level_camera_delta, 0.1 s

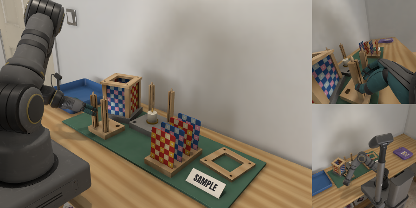R -227 455 939, 53 58 62, 76 0 -65, 21, tips 12 23 105, 17 56 106, 3 57 105. Base. Camera 559, 1 41 91, 100 -3 0

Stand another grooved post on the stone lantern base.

R506506506500500500480t500505500i500494500m500495500 B500500500
